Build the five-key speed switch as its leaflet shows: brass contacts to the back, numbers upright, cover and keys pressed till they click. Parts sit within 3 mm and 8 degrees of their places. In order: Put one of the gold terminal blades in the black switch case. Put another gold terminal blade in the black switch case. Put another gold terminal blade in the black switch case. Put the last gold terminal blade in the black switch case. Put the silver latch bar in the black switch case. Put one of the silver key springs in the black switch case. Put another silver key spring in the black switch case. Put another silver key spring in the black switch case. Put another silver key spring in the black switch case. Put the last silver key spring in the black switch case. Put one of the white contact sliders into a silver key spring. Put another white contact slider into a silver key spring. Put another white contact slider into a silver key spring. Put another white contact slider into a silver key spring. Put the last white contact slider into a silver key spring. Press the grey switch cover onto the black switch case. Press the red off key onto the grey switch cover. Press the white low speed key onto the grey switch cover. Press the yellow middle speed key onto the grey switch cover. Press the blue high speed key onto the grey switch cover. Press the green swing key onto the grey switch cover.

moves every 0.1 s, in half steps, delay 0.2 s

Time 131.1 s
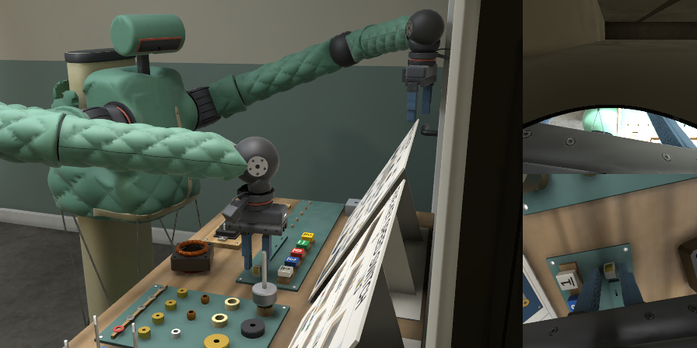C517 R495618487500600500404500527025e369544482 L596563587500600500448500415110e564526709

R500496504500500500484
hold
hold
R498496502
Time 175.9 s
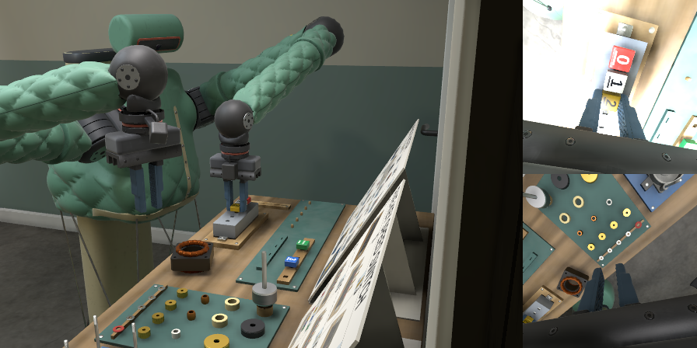C517 R452575456500600500426500433018e334553487 L481610548500600500595500469023e540514653

L498492502500500500511
hold
hold
hold
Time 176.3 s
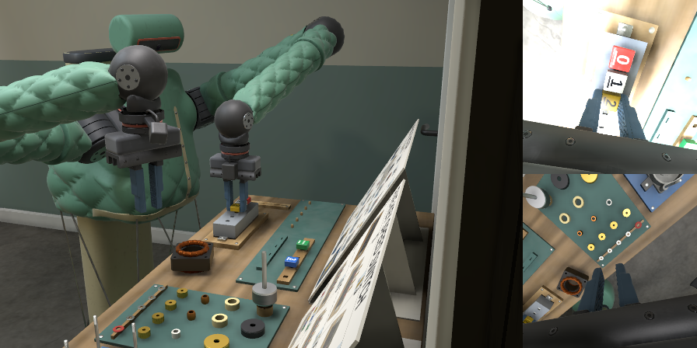C517 R452575456500600500426500433018e334553487 L481610548500600500595500469023e540514653

L500498504
hold
hold
hold
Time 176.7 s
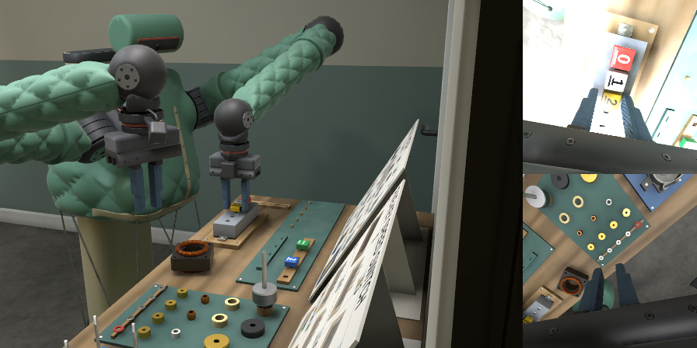C517 R452575456500600500426500433018e334553487 L481609548500600500595500469034e540514653

L498486502
L500476500
L509472487
L519478468500502500503
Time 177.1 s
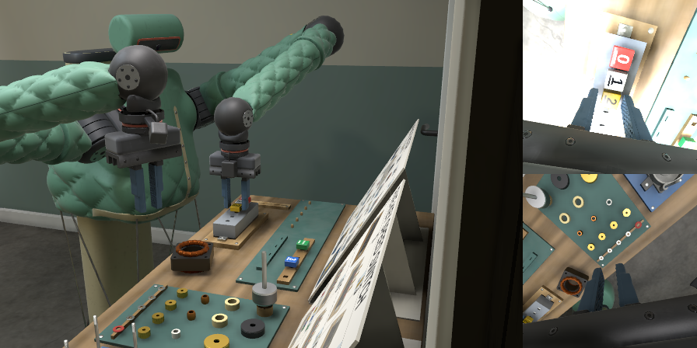C517 R452575456500600500426500433018e334553487 L481608548500600500595500469034e540514653

L531486443e487524459
L544494422500504500500e483534445
L549498412e481542437
L551498410498504498500
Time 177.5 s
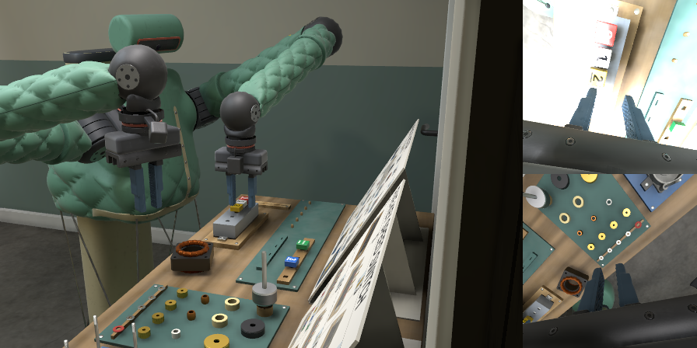C517 R452575456500600500426500433018e334553487 L486604539500600501595500468037e538514651

L551498410498506498500
L551496410
L553498407498504500500
L552498405498506500500
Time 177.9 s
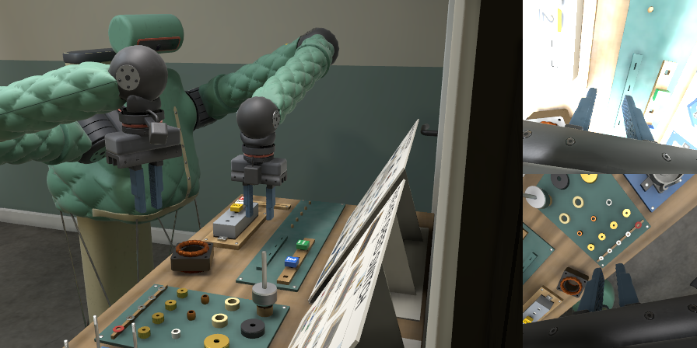C517 R452575456500600500426500433018e334553487 L497604519500600501593500464037e535521640

L549500412
L546506420498504498500
L535522439
L521536462
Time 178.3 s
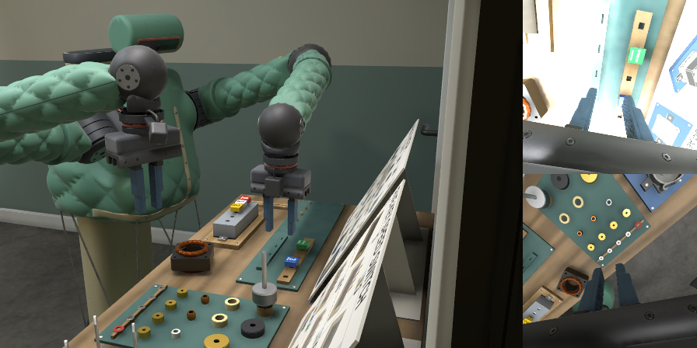C517 R452575456500600500426500433018e334553487 L508605500499600501592501462037e528531627

L511536485
L502528498
L500514504
hold
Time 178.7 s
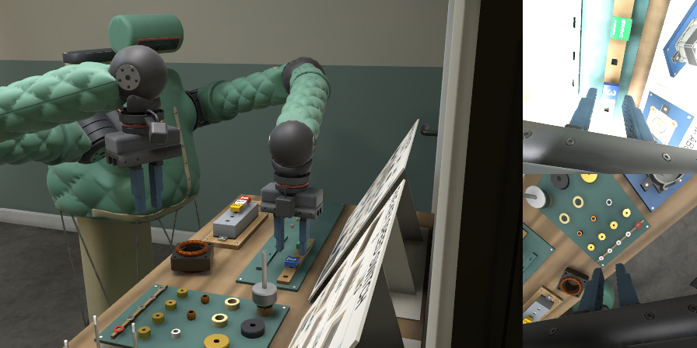C517 R452575456500600500426500433018e334553487 L512611492500600500592500461037e524540619

hold
hold
L498502502500498500500e482514479
L498510502500494500500
L498516502500492500500
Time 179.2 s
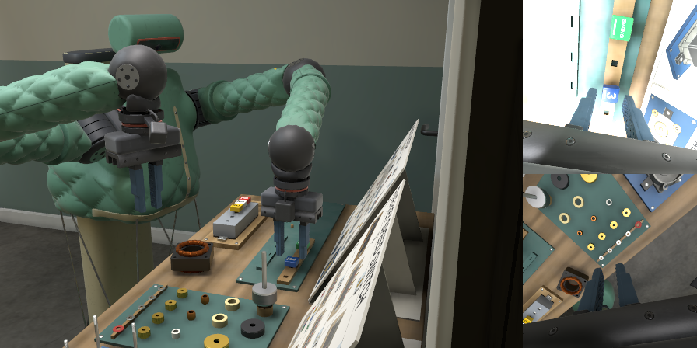C517 R452575456500600500426500433018e333553487 L512614492500600500592500461037e524541619

L500520504500492500500
L500514504
hold
hold
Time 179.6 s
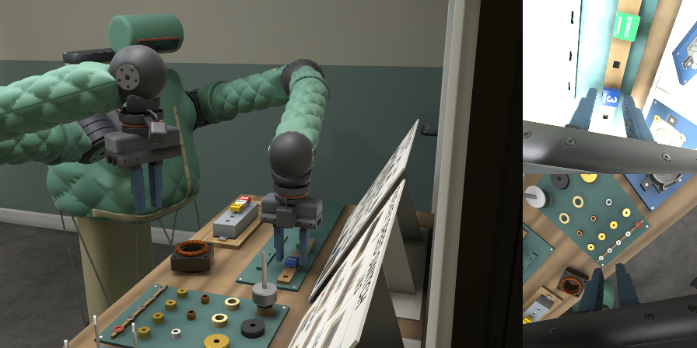C517 R452575456500600500426500433018e334553487 L512617492500600500594500465037e523541618

L498498504500500500475
hold
L500498502
L500496502
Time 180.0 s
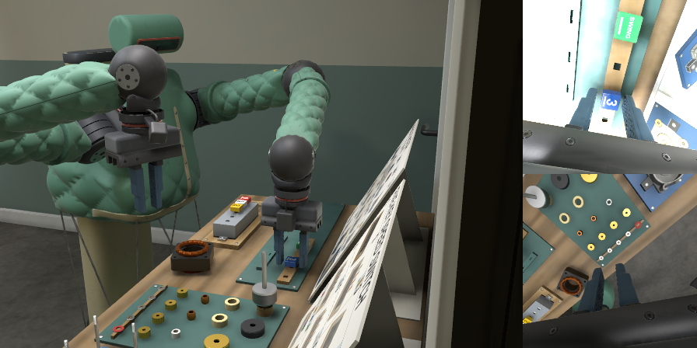C517 R452575456500600500426500433018e334553487 L512618492500600500594500466034e524542618

hold
hold
L498482504
L498466504
L498442506500500498500
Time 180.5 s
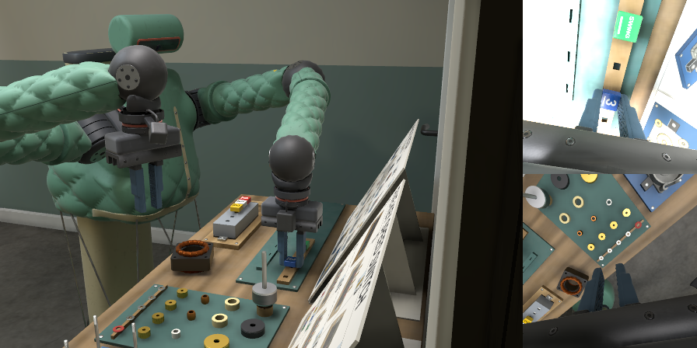C517 R452575456500600500426500433018e334553487 L512618492500600500594500466023e524542618

L495428512502500496500
L484432525
L473446542502498496500
L461468561502498496500
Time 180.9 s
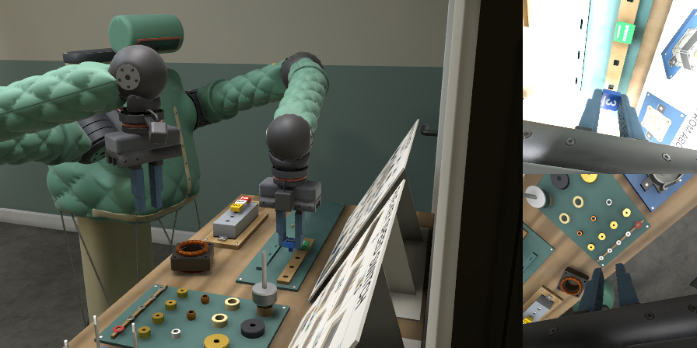C517 R452575456500600500426500433018e334553487 L511607494502600501594499466023e523536619

L448484576503498494500
L443494587503498494500e511462531
L437496593503498494500e509460533
L434496596503498494500e507462532
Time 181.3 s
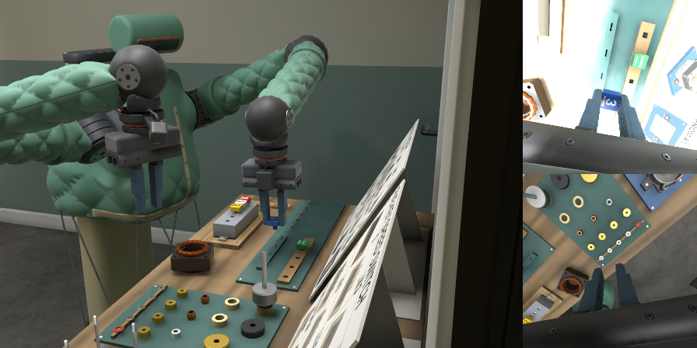C517 R452575457500600500426500433018e334553487 L502601506506600502594495467023e526526628

L436498596505500494500e502466526
L438498595505500494500e500466524
L439500593504498496500e498468522
L448508576504498496500e495480512
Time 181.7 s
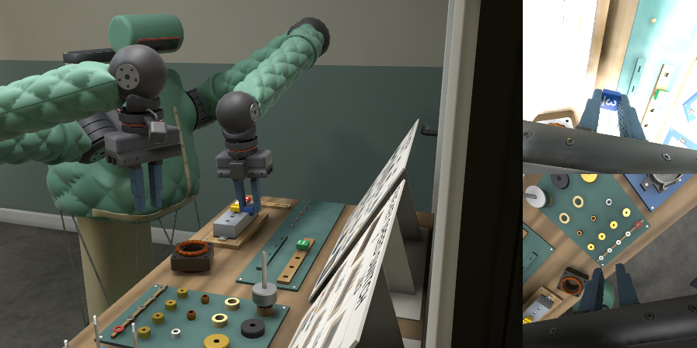C517 R452575456500600500426500433018e334553487 L489601526511599504594491468023e528514637

L459518560
L477526532
L489526515502500500500
L498516506
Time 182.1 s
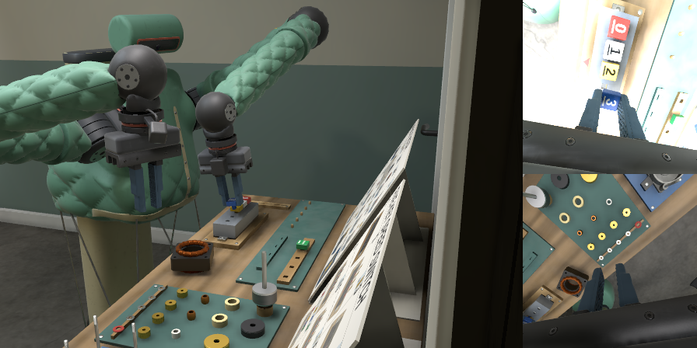C517 R452575456500600500426500433018e334553487 L480604540514599506594489468023e528507643

L498504504
hold
hold
L500500502
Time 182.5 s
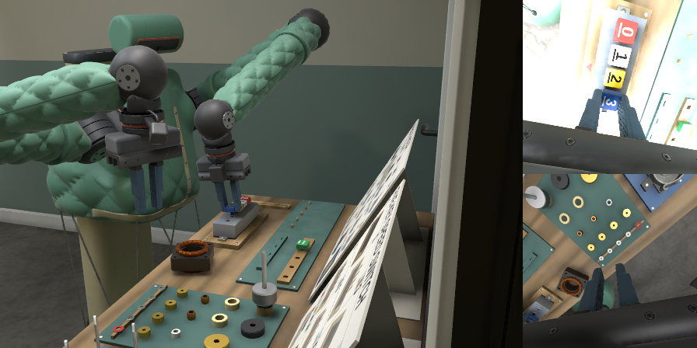C517 R452575456500600500426500433018e334553487 L479607541514599507594489468023e528508642

L500504502
L498504502
L498502502
L496500502
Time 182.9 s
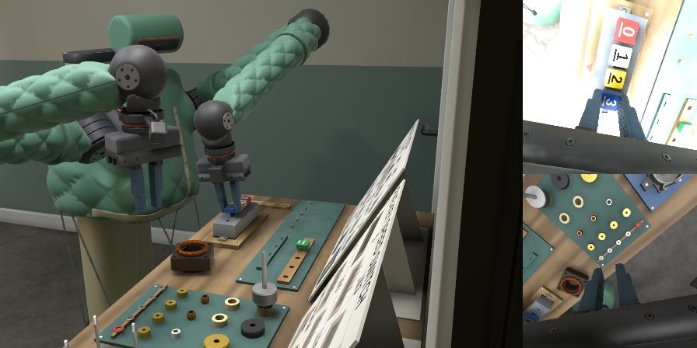C517 R452575456500600500426500433018e334553487 L479608541514599507594489468023e528509642

L494500500498500502500
L498502502491500515500
L502504504486500527500
L502508506490500523500
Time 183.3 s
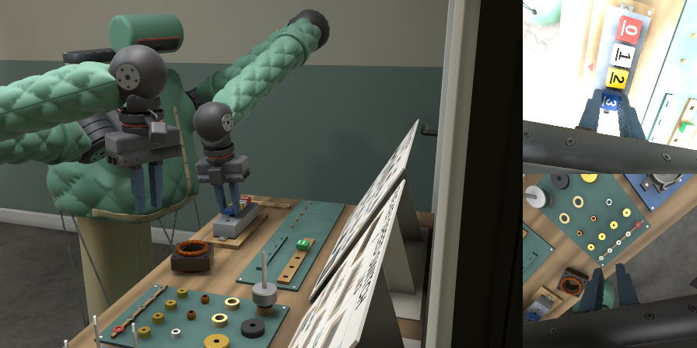C517 R452575456500600500426500433018e334553487 L479609541514599507594489468023e528509642

L500508504
L498508502500500502500
hold
hold
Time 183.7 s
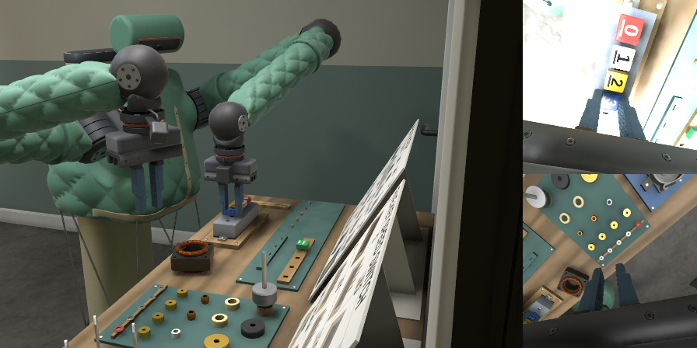C517 R452575457500600500426500433018e334553487 L479610541500600500595500468023e536515647

hold
L498498504
L498492504
hold
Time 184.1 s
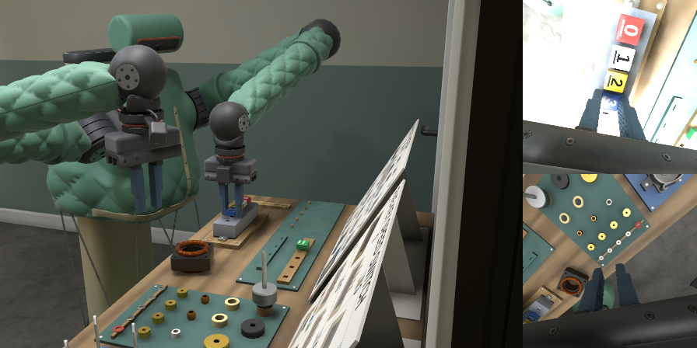C517 R452575456500600500426500433018e334553487 L479610541500600500595500468023e537516647

L498490504
hold
hold
L498490504500500498511
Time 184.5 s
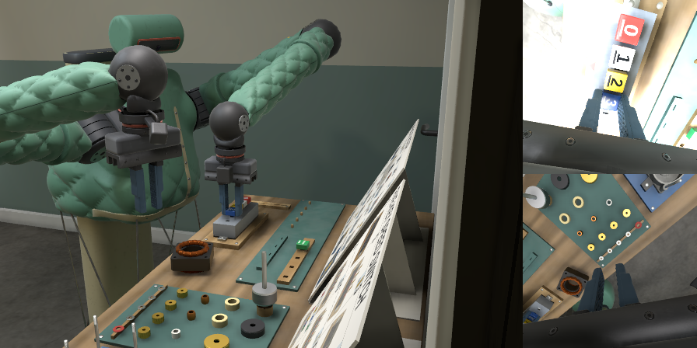C517 R452575456500600500426500433018e334553487 L479610541500600500595500468023e537516647

hold
hold
L498492504500498500500
L500498502
hold
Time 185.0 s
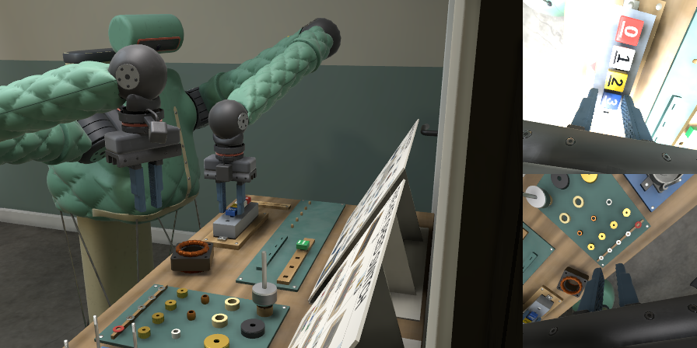C517 R452575457500600500426500433018e334553487 L479609541500600500595500468034e537515648

hold
hold
hold
L498486502
L502476500500500500503
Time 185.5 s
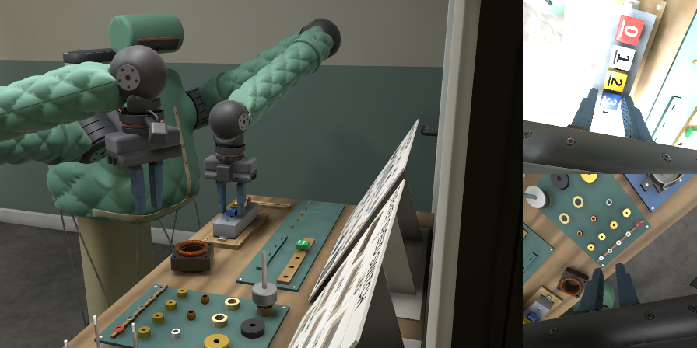C517 R452575456500600500426500433018e334553487 L479609541500600500595500469034e537515648

L513474493
L531480481
L553486466e501520482
L572492452
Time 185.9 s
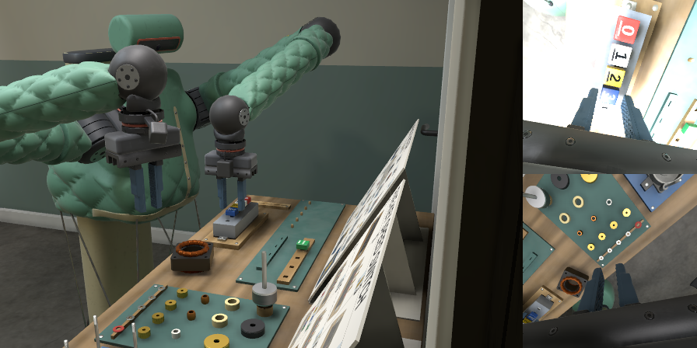C517 R452575456500600500426500433018e334553487 L480606540500600500595500469034e537514648

L580496445
L586500443500498500500
L587498441
L586498443498498498500
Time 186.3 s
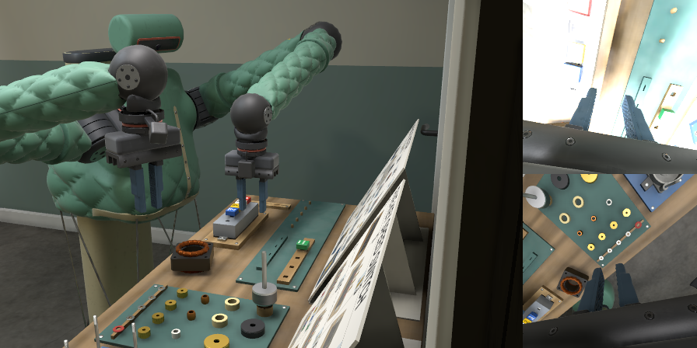C517 R452575456500600500426500433018e334552487 L494604531500600501595501469037e538519646

L578500447e489540459
L567508456e486540457
L546522470
L531534481
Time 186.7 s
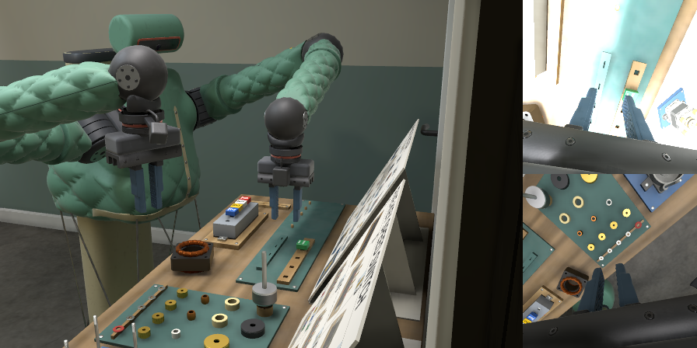C517 R452575456500600500426500433018e333553487 L512605518500600500595501470037e538526641

L511536493
L504530500
hold
L498502504
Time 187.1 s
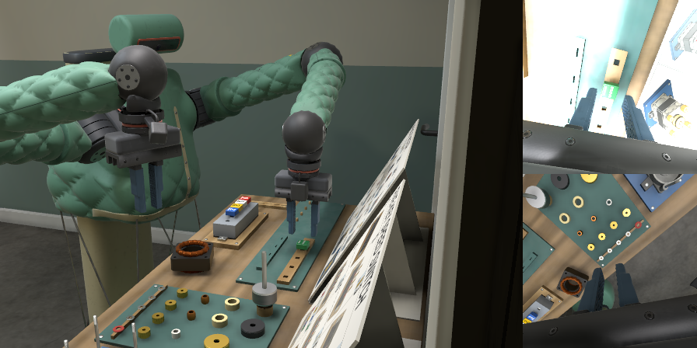C517 R452575456500600500426500433018e333553487 L519611513500600500595500470037e537531637

L498496502500498500500
hold
hold
L498506504
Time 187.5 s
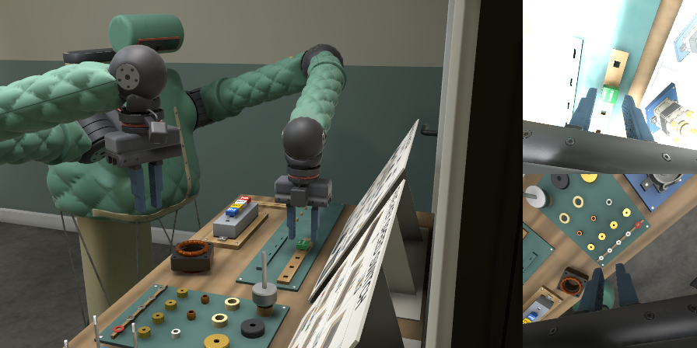C517 R452575456500600500426500433018e333553487 L519614513500600500596500471037e538532637

L498514504
L498518502500498500500
L500516502
L500510502
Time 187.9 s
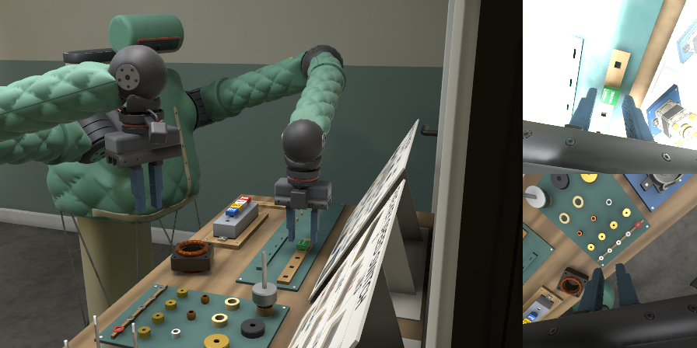C517 R452575456500600500426500433018e333553487 L519615513500600500596500471037e538533636

hold
hold
L498496504498500500475
hold
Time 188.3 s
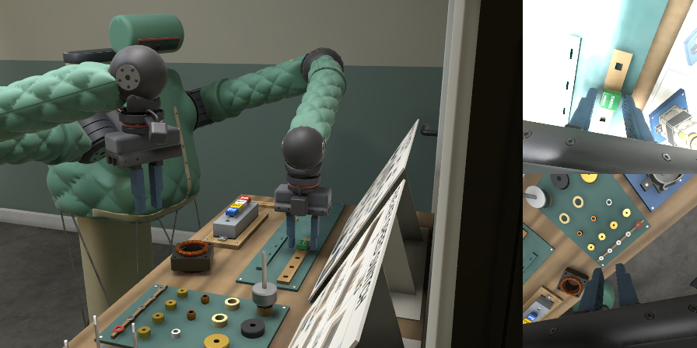C517 R452575456500600500426500433018e333553487 L519618513500600500596500472037e538535636

L500498502500500500500
hold
hold
hold
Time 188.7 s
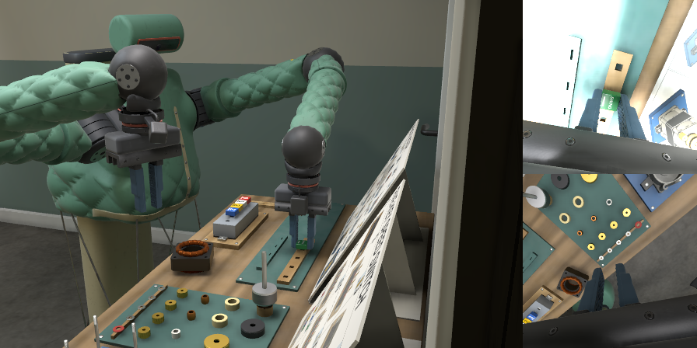C517 R452575457500600500426500433018e333553487 L519618513500600500596500472023e538535636

L498484502
L498468502
L496442504500500498500
L491428509500500496500
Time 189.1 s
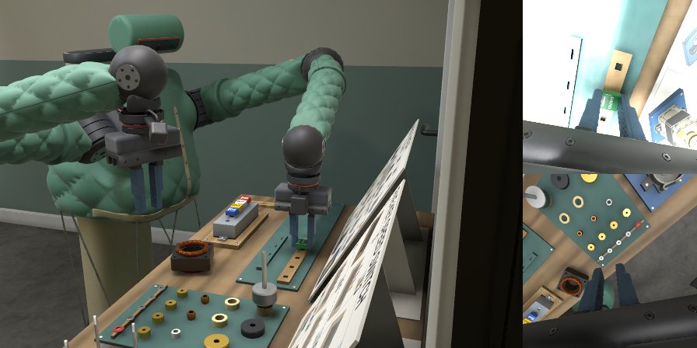C517 R452575456500600500426500433018e334553487 L519617513500600500596500472023e538535636

L475430516502502496500e479466494
L460444523504502496500
L436470533503502494500
L421488543503502492500
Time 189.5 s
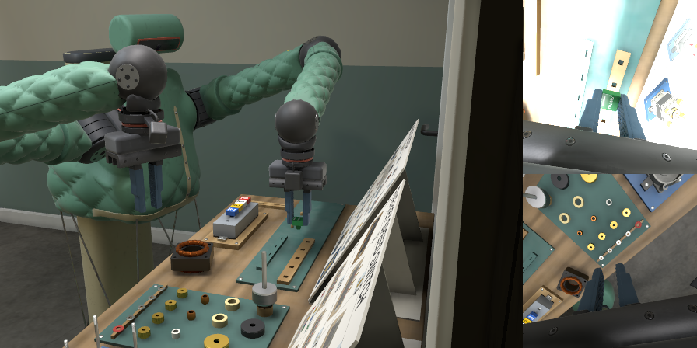C517 R452575456500600500426500433018e333553487 L515604515502600501596498471023e536527638

L408494550503502492500
L404494552505502494500
L398496554505502494500e467468487
L404498552503500494500
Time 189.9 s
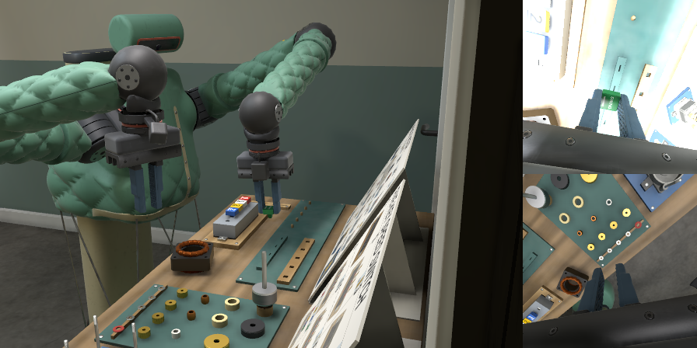C517 R452575456500600500426500433018e333553487 L498601523508600503595493470023e533518640

L415506545503500494500
L439516535504502496500
L466526521
L487526509
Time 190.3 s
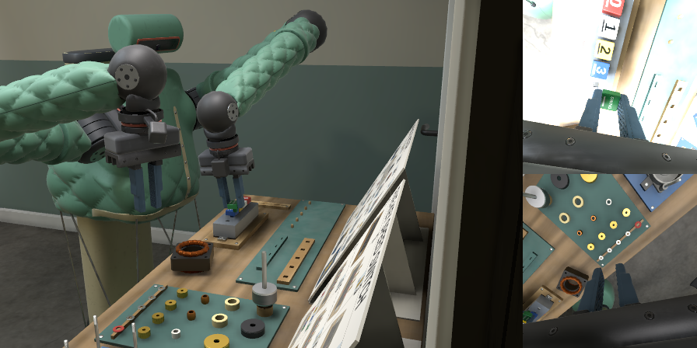C517 R451575457500600500426500433018e334553487 L480603533514599506594489469023e526509639

L496516504
hold
hold
hold
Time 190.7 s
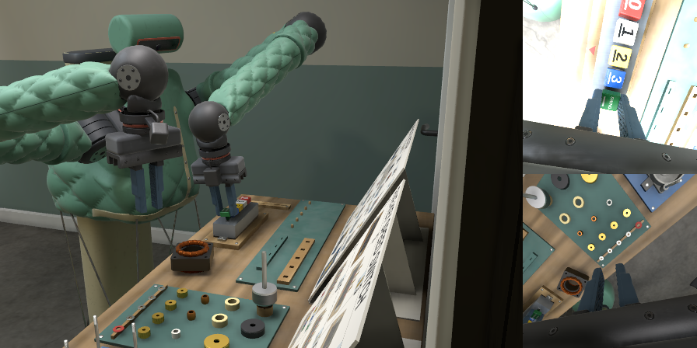C517 R452575456500600500426500433018e334552487 L477607534514599507594489468023e526511637

L500498502
L502502502
L502504502
L500502502
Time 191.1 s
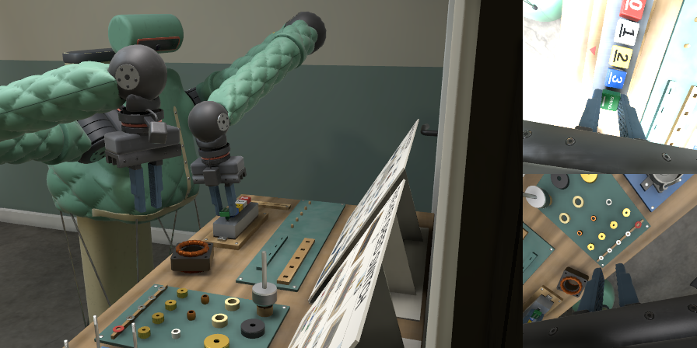C517 R452575456500600500426500433018e334552487 L477607534514599506594489468023e525511637

L496500502500500498500
L492500501498500500500
L496502502491500515500
L502504504486500529500
